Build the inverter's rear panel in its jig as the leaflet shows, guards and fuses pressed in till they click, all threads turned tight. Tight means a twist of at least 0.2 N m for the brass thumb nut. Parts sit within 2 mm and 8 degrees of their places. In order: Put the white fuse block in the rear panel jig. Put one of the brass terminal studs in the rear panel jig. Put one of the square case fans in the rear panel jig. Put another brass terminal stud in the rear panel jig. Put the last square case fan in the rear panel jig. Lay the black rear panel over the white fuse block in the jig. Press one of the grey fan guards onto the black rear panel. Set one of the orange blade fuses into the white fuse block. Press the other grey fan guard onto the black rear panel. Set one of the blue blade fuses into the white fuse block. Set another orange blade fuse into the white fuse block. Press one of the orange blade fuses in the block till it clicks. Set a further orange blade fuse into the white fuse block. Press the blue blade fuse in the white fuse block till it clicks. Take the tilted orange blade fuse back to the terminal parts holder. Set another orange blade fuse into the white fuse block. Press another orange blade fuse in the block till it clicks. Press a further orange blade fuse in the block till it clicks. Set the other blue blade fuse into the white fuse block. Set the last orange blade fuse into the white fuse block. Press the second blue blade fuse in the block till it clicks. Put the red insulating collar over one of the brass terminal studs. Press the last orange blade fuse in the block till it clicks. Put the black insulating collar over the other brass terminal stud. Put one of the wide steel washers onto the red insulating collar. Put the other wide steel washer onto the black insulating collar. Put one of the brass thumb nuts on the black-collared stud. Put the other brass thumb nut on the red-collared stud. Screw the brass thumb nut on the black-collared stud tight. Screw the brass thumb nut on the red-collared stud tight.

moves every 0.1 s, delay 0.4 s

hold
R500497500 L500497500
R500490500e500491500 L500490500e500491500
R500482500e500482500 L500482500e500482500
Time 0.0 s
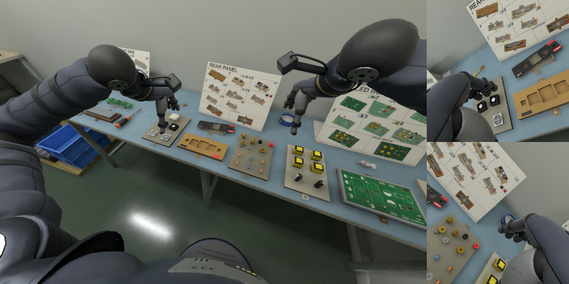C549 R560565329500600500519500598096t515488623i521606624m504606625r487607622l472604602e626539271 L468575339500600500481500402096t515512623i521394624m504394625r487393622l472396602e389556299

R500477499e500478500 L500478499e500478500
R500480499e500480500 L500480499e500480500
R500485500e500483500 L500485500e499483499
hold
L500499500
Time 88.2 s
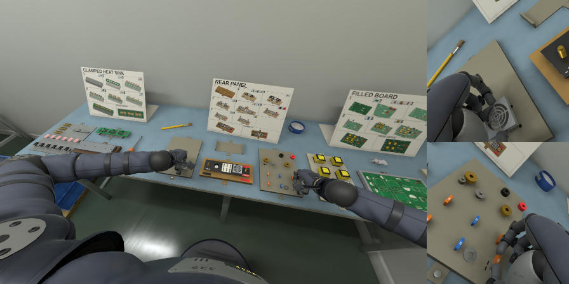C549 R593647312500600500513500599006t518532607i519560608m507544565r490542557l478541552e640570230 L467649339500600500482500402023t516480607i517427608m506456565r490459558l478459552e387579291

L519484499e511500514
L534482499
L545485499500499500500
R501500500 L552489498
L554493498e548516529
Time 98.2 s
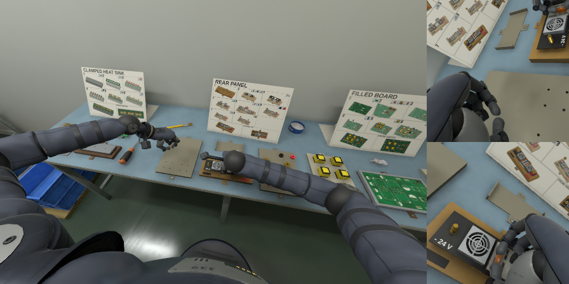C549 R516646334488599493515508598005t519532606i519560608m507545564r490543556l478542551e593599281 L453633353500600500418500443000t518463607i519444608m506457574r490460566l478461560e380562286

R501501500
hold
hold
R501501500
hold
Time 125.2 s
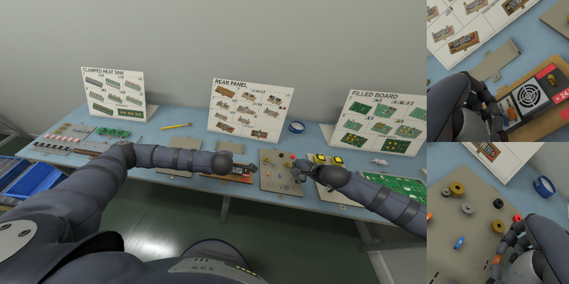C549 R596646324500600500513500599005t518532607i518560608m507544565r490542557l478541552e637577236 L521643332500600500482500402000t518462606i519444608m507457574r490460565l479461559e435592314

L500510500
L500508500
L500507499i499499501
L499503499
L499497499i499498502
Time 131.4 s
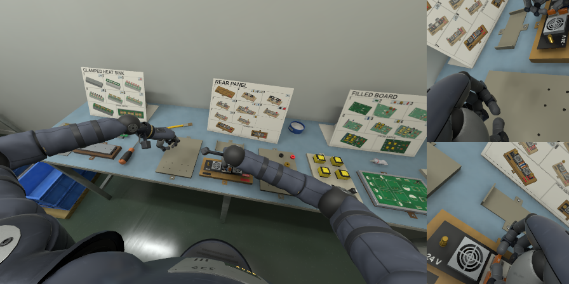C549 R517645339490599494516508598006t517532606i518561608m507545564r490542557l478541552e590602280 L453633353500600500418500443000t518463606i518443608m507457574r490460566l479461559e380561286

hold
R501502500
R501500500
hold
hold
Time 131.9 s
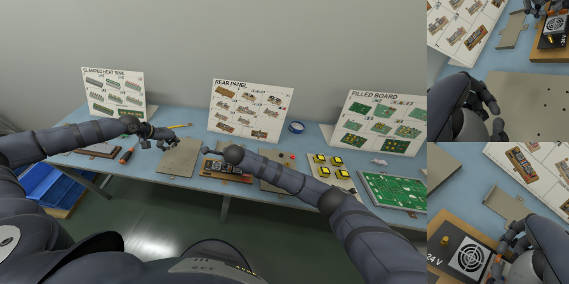C549 R517646339490599492516509598006t518532606i519561608m507545563r490543556l478541551e589602280 L453633353500600500418500443000t518463606i518443608m507457574r490460566l479461559e380561286

hold
Rt500504498i500495497
Rt500500499i500499500
Rt500498500i500501500
Rt500496501i500503500
Rt500496500i500504500
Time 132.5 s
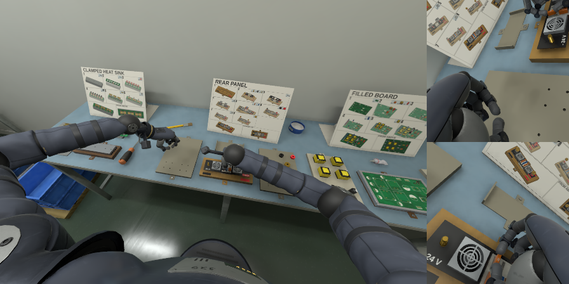C549 R517646339490599492516510598006t518532606i519561608m507545563r490543556l478541551e589602280 L453632353500600500418500443000t518463606i518443608m507457574r490460566l479461559e380561286

Rt500495501i500506500m500499503r500499502l500499501
Ri499504500m500499507r500498505l501497503
Rt500499500m500498507r500499504l501498505
R500495500t499500500i499500499m500500506r501497504l501499503
R500488499m500500504r500498504l500500502
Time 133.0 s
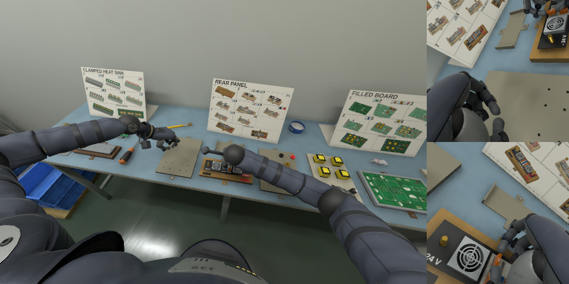C549 R517646339490599492516510598013t518527606i518566608m507544565r490542557l478541552e589602280 L453633353500600500418500443000t518463606i518443608m507457574r490460566l479461559e379561286

R503486497502500504500m500500503l500501503e510496499
R508492493504500509500r500500502
R512498490506501513500m500500501r500500502l500500503
R513502489507501515500r500501502
R512504489507501515500l501500501 L501500499
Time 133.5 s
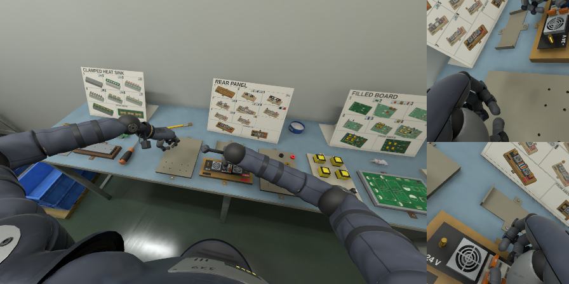C549 R517642338488599493516509598014t517527606i517567607m507543573r490539564l478539556e591601280 L453633353500600500418500443000t518463606i518443608m507457574r490460566l479461559e380561286

R510506490507501513500l501500501
R507505493505501510500
R503503496
R501500499
R500500500
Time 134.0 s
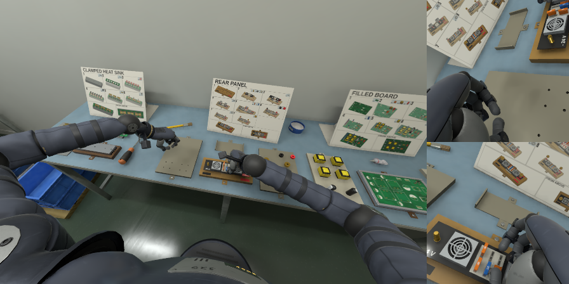C549 R522643334464593505516501599014t517527606i517567607m507543574r490540566l479539559e605606265 L453632353500600500418500443000t518463606i518443608m507457574r490460566l479461559e379561286

hold
hold
hold
R500505500
R500510500
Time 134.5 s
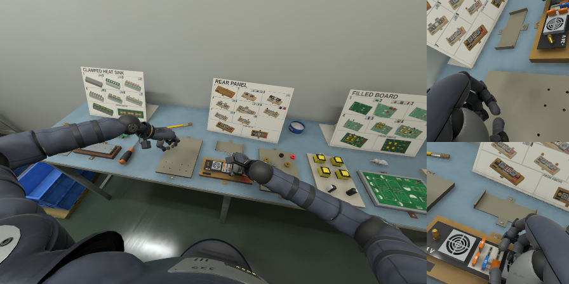C549 R523643333460591507517500599014t517527606i517567607m507543574r490540566l479539560e607606262 L453632353500600500418500443000t518463606i518443608m507457574r490460566l479461559e379561286

R500512500
R500509500
R500505500
R500503500
hold
R500501499
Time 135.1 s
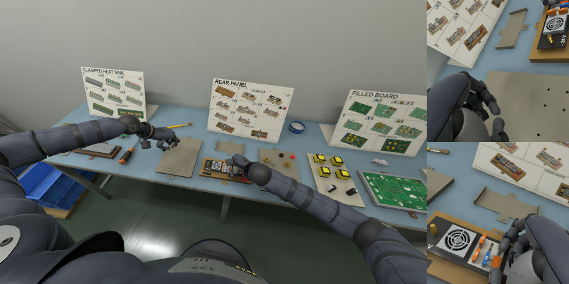C549 R523647333460591507517500599014t517527606i517567607m507543574r490540566l479539560e606608261 L453632353500600500418500443000t518463606i518443608m507457574r490460566l479461559e379561286

Rt501504500i501496500
Rt501505500i501495500
hold
Ri500495500
Rt500501500i500495500
Rt500502500i500495500
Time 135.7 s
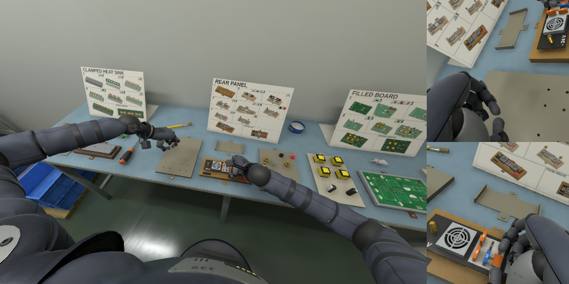C549 R523648333460591507517500599009t517529606i518564608m507543574r490540566l479539560e606608260 L453632353500600500418500443000t518463606i518443608m507457574r490460566l479461559e379561286

Rt500500499i500499499
Rt500502498i501498498m500500498r500500497l500500498
Rt500503498i501497498m500500497
R501499500t500504498i501496498m500500497r500500497l501500497
R502496500i501495498m500500497r500500497e504495502
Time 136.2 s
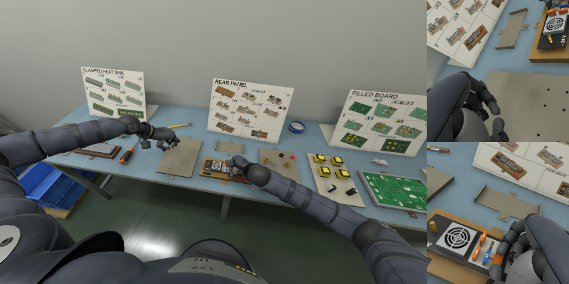C549 R523648333460591507517500599006t518531607i518560608m507543574r490540566l479539560e606608260 L453632353500600500418500443000t518463606i518443608m507457574r490460566l479461559e379561286

R502493500i500495498m500500497r500500497l501500498
R501490500t500501499i500496499m500500497r500500497l500500498
R501487500i500497499m500500497l500500498 L500500500
R501486500m500500499r500501498l500501499
R501491500r500501499
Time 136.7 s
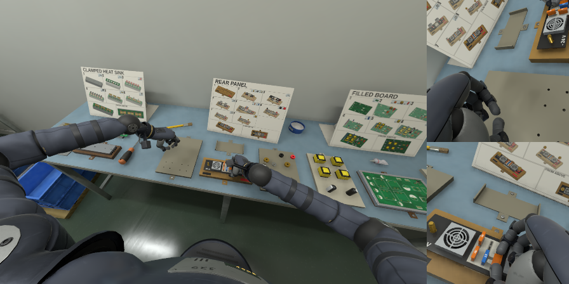C549 R524647333460591507517500599005t518532606i518561608m507544569r490540562l479539556e607607261 L453632353500600500418500443000t518463606i518443608m507457574r490460566l479461559e379561286

hold
hold
hold
R510497497499500496500
R520495494499500491500
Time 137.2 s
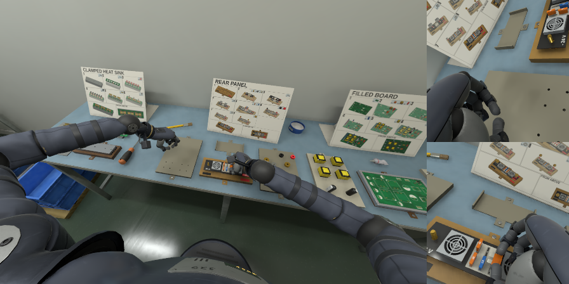C549 R524642333460591507517500599005t518532606i518561608m507544567r490541560l479540554e608605262 L453632353500600500418500443000t518463606i518443608m507457574r490460566l479461559e379561286

R528495491498500486500
R533497489497501484500
R535498489496501483500e513485501
R536500489496501482500i501496498m500500501e512485501
R536501489497501482500t499502499m500501500e511487500
R536502489497501482500i501495498m500501499r500501499l500500499e510489499
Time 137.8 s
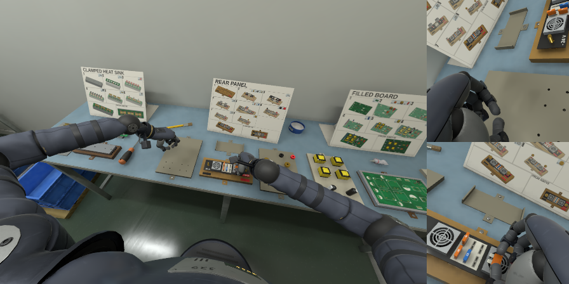C549 R536640329477597505517500598005t518532606i518561608m507544567r490541560l479540554e613601262 L453632353500600500418500443000t518463606i518443608m507457574r490460566l479461559e379561286

R536501489496501482500
R536502489496501482500i501496498
R536503490496501482500t500501499i500497498
R535504489496501483500m500499501r500500501l500500501
R536504489496501483500
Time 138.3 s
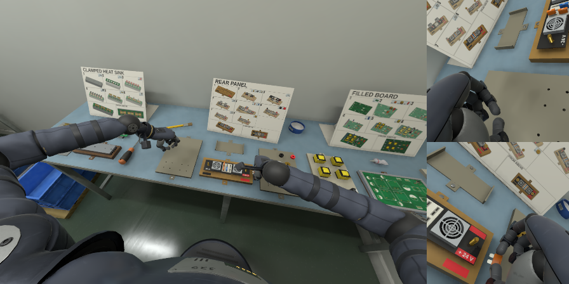C549 R554641324506600499519499598006t518532607i518560608m507544567r490541559l479540554e619594261 L453632353500600500418500443000t518463606i518443608m507457574r490460566l479461559e379561286

R536504489496501482500e507491497
R537505489496501482500
R536507490496501482500
R535509489496501483500
R532510490497501485500
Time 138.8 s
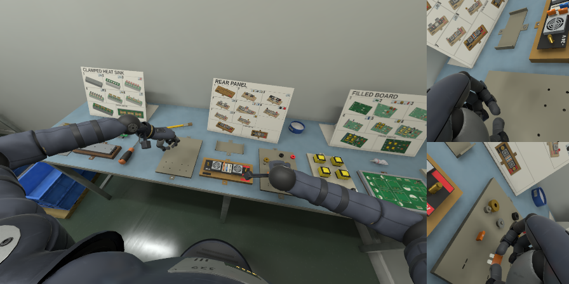C549 R575642318537592492521500598005t518532607i518560608m507544567r490542560l478540554e623590258 L453632353500600500418500443000t518463606i518443608m507457574r490460566l479461559e379561286

R522513493498501490500
R511515497498500494500
R503510500
R500504500
hold
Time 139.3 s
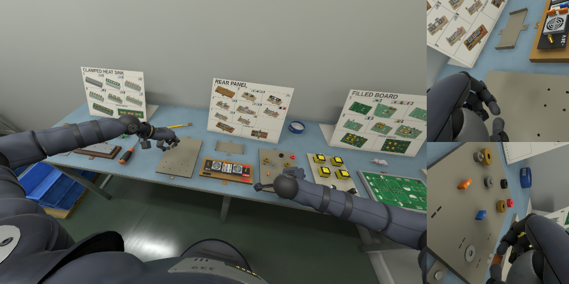C549 R595647312564576485523500597005t518532607i518560608m507543567r490542560l478540555e626589254 L453632353500600500418500443000t518463606i518443608m507457574r490460566l479461559e379561286

hold
hold
hold
hold
R500501500
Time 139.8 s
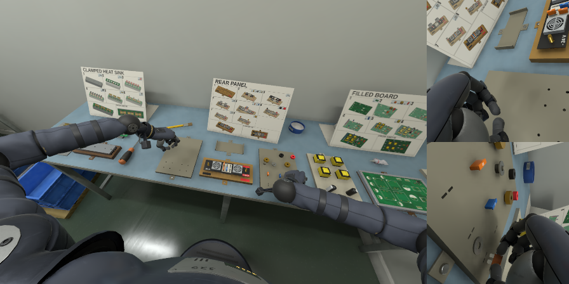C549 R596649312565574485522500597005t518532607i518560608m507543567r490542560l478540555e625590255 L453632353500600500418500443000t518463606i518443608m507457574r490460566l479461559e379561286

R499502499501501500500
R499503499
R500503500500500500500
R499502501
R498500500
R498500500e499498504
R498500500
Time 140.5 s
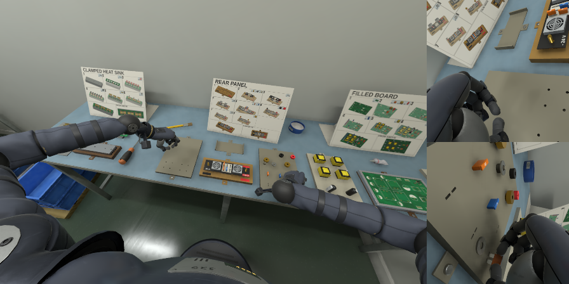C549 R596651311565574485523500597005t518532607i518560608m507543567r490542560l478540555e625591254 L453632353500600500418500443000t518463606i518443608m507457574r490460566l479461559e379561286

hold
R499500500
hold
R499500500
hold
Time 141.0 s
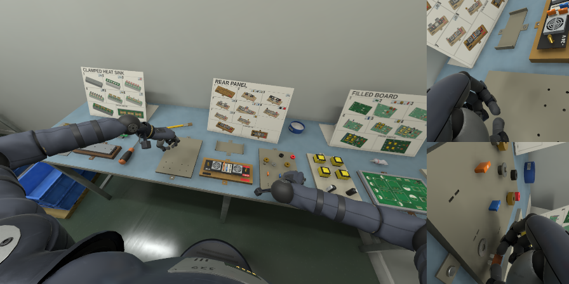C549 R595651311565574485523500597005t518532607i518560608m507543567r490542560l478540555e625591256 L453633353500600500418500443000t518463606i518443608m507457574r490460566l479461559e379561286

R499500500
hold
R499500500
hold
hold
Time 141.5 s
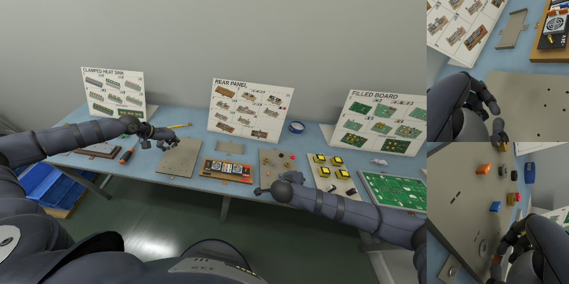C549 R594651312565574485523500597005t518532607i518560608m507543567r490542560l478540555e624591256 L453632353500600500418500443000t518463606i518443608m507457574r490460566l479461559e379561286

hold
R500500500
R500501500
hold
R500501500i500498499
Ri500499500
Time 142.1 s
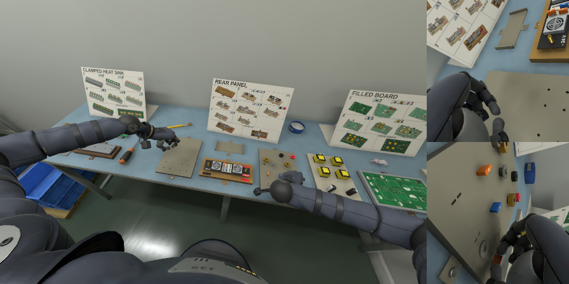C549 R594651312565574485523500597005t518532607i518560608m507543567r490542560l478540555e624591256 L453632353500600500418500443000t518463606i518443608m507457574r490460566l479461559e379561286

Rt500499500i500501500
Rt500497501i500502500
Rt500496501i500504500
Rt500495500i499506500m500500503r500500502l500500502
Rt500497499m500500505r500498503l501499503
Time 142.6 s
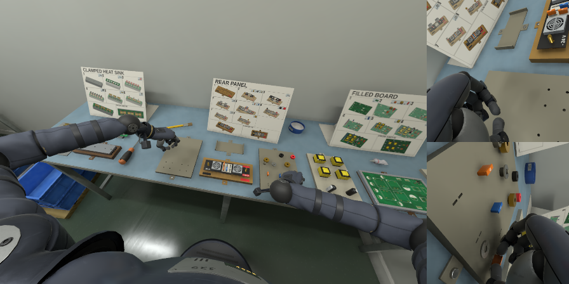C549 R594651312565574485523500597005t518532607i518561608m507544567r490542560l478540555e624591256 L453632353500600500418500443000t518463606i518443608m507457574r490460566l479461559e379561286

Rm500500505r500498503l501498503
R500499500r500499503l501499503
R498496500m500500502l500500502
R497491501r500500502
R495486501
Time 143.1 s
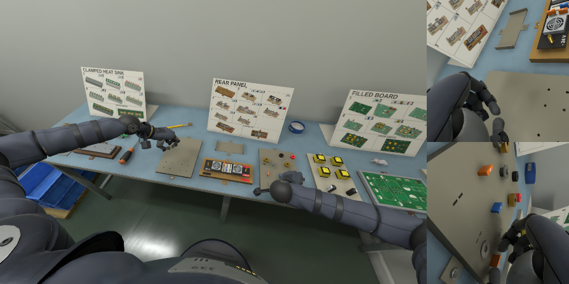C549 R594651312565574485523500597014t518526607i517567608m507543572r490540563l479539557e624591256 L453632353500600500418500443000t518463606i518443608m507457574r490460566l479461559e379561286

R494484501
R496489501
hold
hold
hold
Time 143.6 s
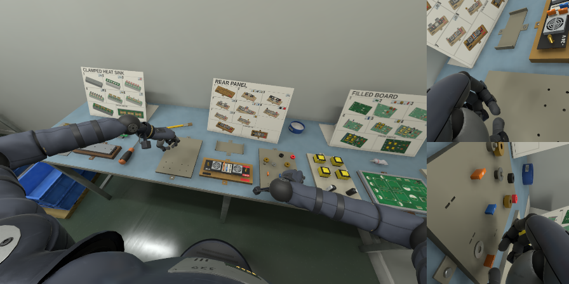C549 R592646312565574485523500597014t518526606i517567608m507543574r490540565l479539559e624590257 L453632353500600500418500443000t518463606i518443608m507457574r490460566l479461559e379561286

hold
R494496505501499506500
R487493510503498512500
R484493512504498516500
R483496513503498517500
R483498514503497517500
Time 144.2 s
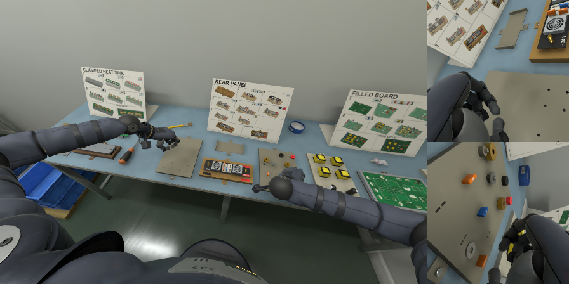C549 R591645312564575485523500597014t518526606i517567608m507543574r490540565l479539559e624590257 L453632353500600500418500443000t518463606i518443608m507457574r490460566l479461559e379561286

R483499514504497518500e505495496
R483500513504497518500
R483501514503497518500
R483503514503497518500
R483504514503498518500
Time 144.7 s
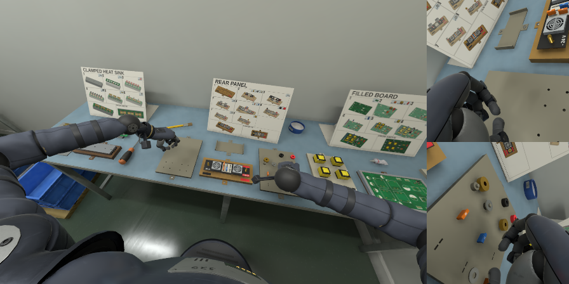C549 R582643320540591492518500598014t518526606i517567608m507543574r490540565l479539559e626588255 L453632353500600500418500443000t518463606i518443608m507457574r490460566l479461559e379561286

R485506512503498516500
R488508509502498512500
R494506505501499507500
hold
hold
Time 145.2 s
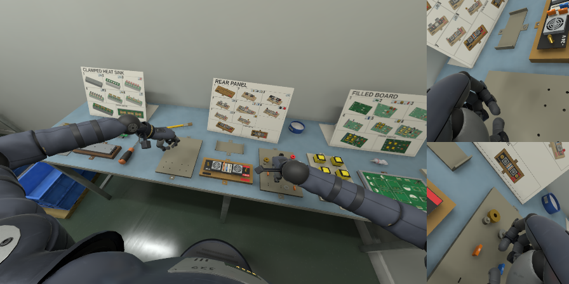C549 R571645327509600499514500599014t518526606i517567608m507543574r490540565l479539559e627588253 L453632353500600500418500443000t518463606i518443608m507457574r490460566l479461559e379561286

hold
R500504500
R500507500
R500510500
R500510500
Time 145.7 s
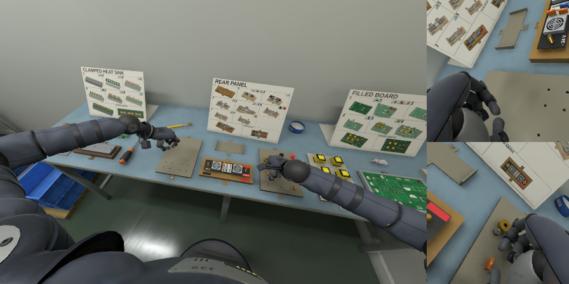C549 R569647329500600500512500599014t518526606i517567608m507543574r490540565l479539559e627589252 L453632353500600500418500443000t518463606i518443608m507457574r490460566l479461559e379561286

R500508500
R500505500
hold
hold
Rt500504500i501496500
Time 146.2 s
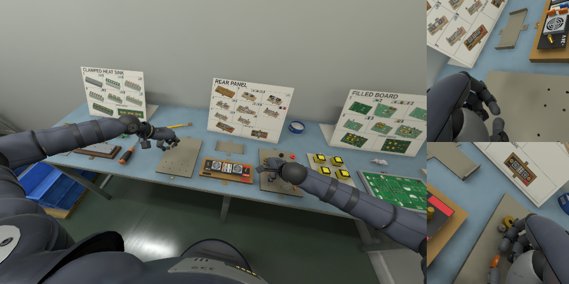C549 R569651329500600500512500599014t518526606i517567608m507543574r490540565l479539559e626591252 L453632353500600500418500443000t518463606i518443608m507457574r490460566l479461559e379561286

Rt500505500i501495500
Ri501495500
Rt500503500i500495500
Ri500495500
Rt500497500i500499500
Rt500500498i500498498
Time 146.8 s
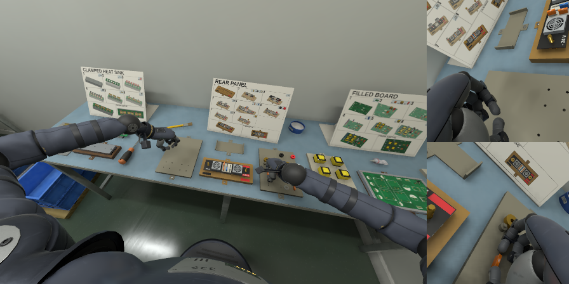C549 R569652329500600500512500599009t518530607i518563608m507543574r490540565l479539559e626591252 L453632353500600500418500443000t518463606i518443608m507457574r490460566l479461559e379561286

Rt500503498i500497498m500500497r500500497l500500497
R500500500l501500497
R500498500i500496499m500500497r500500497
R500496500i501495498m500500497r500500497l501501498
R500493500m500500497l500500498
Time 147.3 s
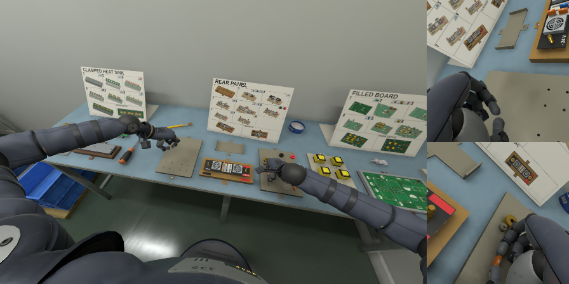C549 R569652329500600500512500599007t517530606i518560607m507543574r490540565l479539559e626591252 L453632353500600500418500443000t518463606i518443608m507457574r490460566l479461559e379561286

R500491500m500500497r500500497l500500498
R500489500m500500497r500501498l500500498
R500490500e502493502
R500494500e502494502
R500498500m500501498r499501499l500501499
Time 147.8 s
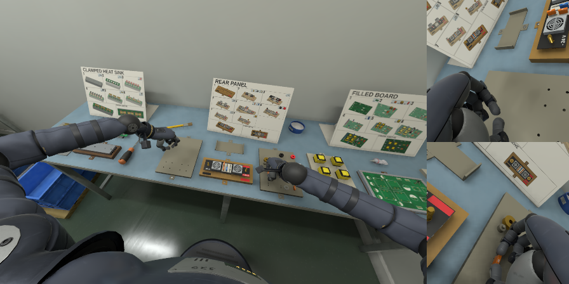C549 R568650329500600500512500599005t518531606i518560608m507543568r491540561l479540555e626590252 L453632353500600500418500443000t518463606i518443608m507457574r490460566l479461559e379561286

hold
hold
R493492500r500501499l500501499
R484486501501501501500
R471484502
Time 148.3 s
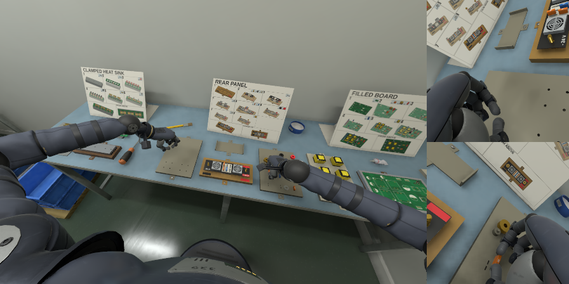C549 R568647329500600500512500599006t518531606i518560608m507544565r490541558l479540553e627589252 L453633353500600500418500443000t518463606i518443608m507457574r490460566l479461559e380561286

R461487502502500501500
R454490502502500502500
R451493501502500502500e471514527
R450496502502500501500e467514528
R450498502502500501500e464515526
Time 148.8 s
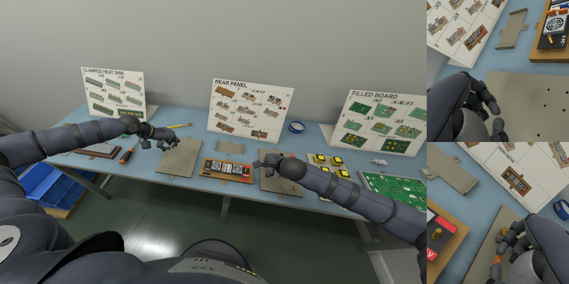C549 R560641330499600501513499599006t518531606i518560608m507544564r490542557l478542552e622592259 L453633353500600500418500443000t518463606i518443608m507457574r490460566l479461559e379561286

R453502502502500502500e464515521
R459506502502500501500e468513516
R472511501502500501500e477510509
R485513500
R494509500
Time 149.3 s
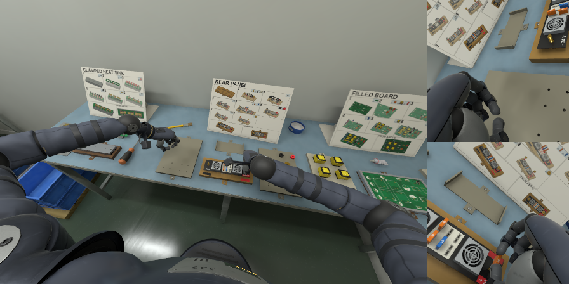C549 R533639331496600505513495599006t518531606i518560608m507544564r490542557l478542552e605600272 L453633353500600500418500443000t518463606i518443608m507457574r490460566l479461559e379561286

hold
hold
hold
hold
hold
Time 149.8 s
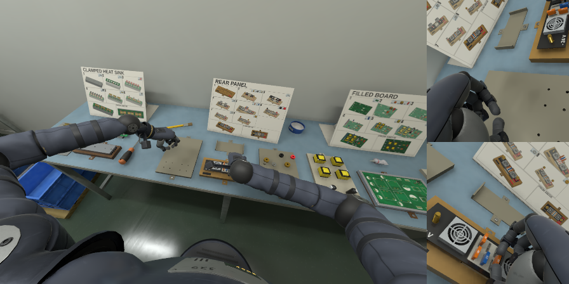C549 R523644332495600507513494599006t518531606i518560608m507544564r490542557l478542552e598603274 L453632353500600500418500443000t518463606i518443608m507457574r490460566l479461559e379561286

hold
R501501500500500501500
R502503500500500503500
R502503500
R501502500
hold
R500501499499500500500
R500502500494500501500
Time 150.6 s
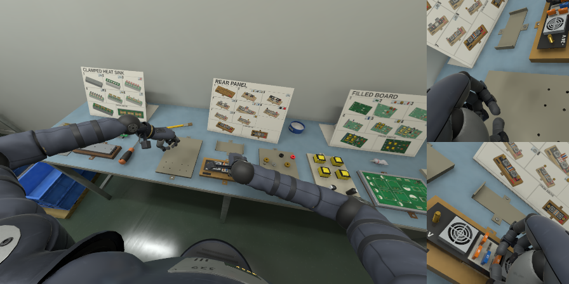C549 R523644332492599507513494599006t518531606i518560608m507544564r490542557l478542552e599603273 L453632353500600500418500443000t518463606i518443608m507457574r490460566l479461559e379561286

R501502502489500501500
R501502502491500501500
R500502501495500501500
hold
hold
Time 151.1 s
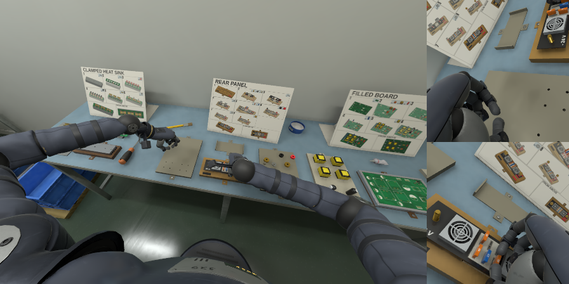C549 R523645332491600499514502599006t518531606i518560608m507544564r490542557l478542552e598603274 L453632353500600500418500443000t518463606i518443608m507457574r490460566l479461559e379561286

R500502500
hold
hold
R501502500499500500500t499503498i501494497
R501502500498500500500t500506497i502491495
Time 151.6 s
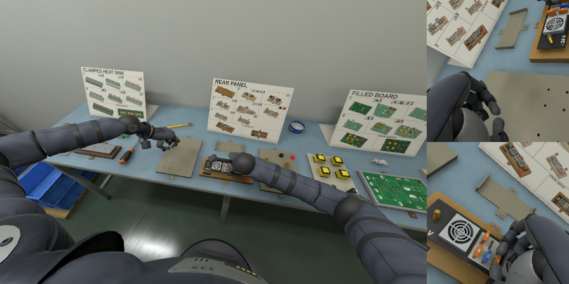C549 R523645332490599495514507599006t518531606i518560608m507544564r490542557l478542552e598602275 L453632353500600500418500443000t518463606i518443608m507457574r490460566l479461559e379561286

R501503500t500507497i502490495r500501499
R500505500499500500500m500500499
R500506500499500500500l500500499
R501507500
R501507500499500500500
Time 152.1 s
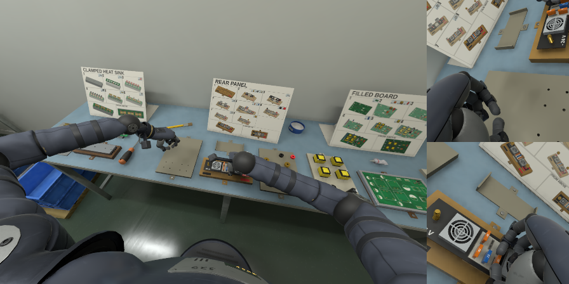C549 R523645332490599493513508599006t518532606i519560608m507544564r490542557l478542552e598602275 L453632353500600500418500443000t518463606i518443608m507457574r490460566l479461559e380561286

R502506500
R502503500
R501501500
R501501500
hold
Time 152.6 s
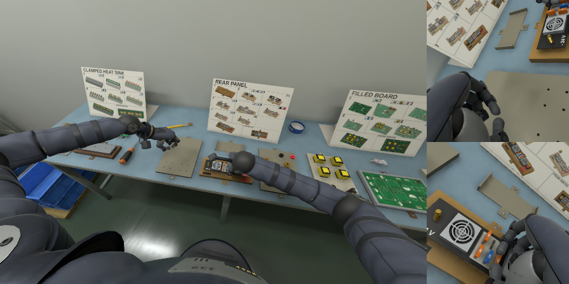C549 R523646332490599492513509599006t519531606i519560608m507544563r490543556l478542551e598602276 L453632353500600500418500443000t518463606i518443608m507457574r490460566l479461559e380561286

hold
R501501500t500504498i501495498
Rt500500499i500499500
Rt500498500i500502500
Rt500497500i500503500
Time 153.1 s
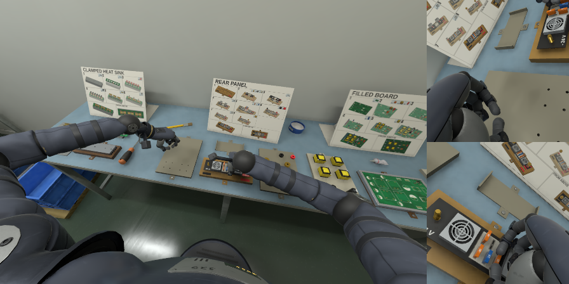C549 R523645332490599492513510599006t518531607i519560608m507544563r490543556l478542551e598602275 L453632353500600500418500443000t518463606i518443608m507457574r490460566l479461559e380561286

Rt500496501i500505500
Rt499495500i499506500m500499503r500499502l500499501
Rt499498500m500500506r500498504l501497503
Ri499502500m500500506r500499503l501498505
Rm499500506r500499506l501499503 L506499498500498500500
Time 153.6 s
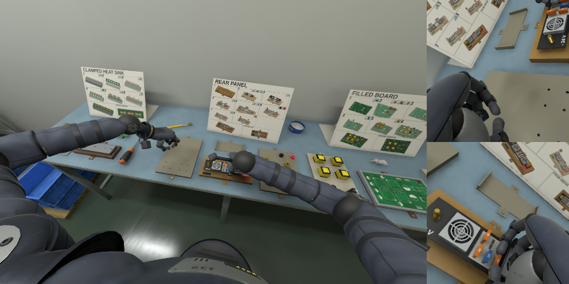C549 R523646332490599492513510599010t519528607i519563608m507544563r490543556l478542551e597602275 L453632353500600500418500443000t518463606i518443608m507457574r490460566l479461559e379561286

Rm499499505r500499505l500500502 L516497495500494500500
R500495500m500500504r500499505l500500502 L528497492500490500500
R501486500m500500502r500500502 L539499489500486500500
R509481499500498499500r500500501l500500502 L546501487500483500500
R522482499501493499500e523485496 L549502487500481500500e524515527
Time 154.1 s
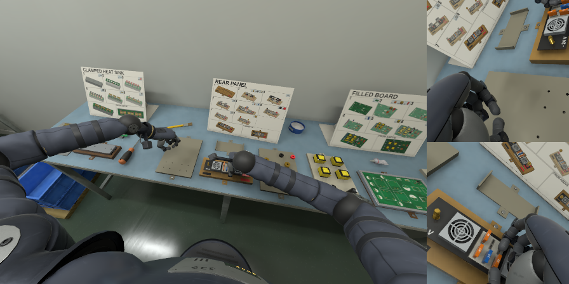C549 R523646332490599492513510599014t518526607i518567608m506543572r490540563l479539556e598602275 L456632352500600500420500440000t518463606i518443608m507457574r490460566l479461559e380562287

R535485498501489499500l501500502e536480487 L550503487500481500500
R545488497501486499500e543478478 L551504487501481500500
R549489496502484498500e545477472 L550505486500481500500
R550491496503483498500e543476468 L550507486500481500500
R550492496502483499500 L548508487500482500500
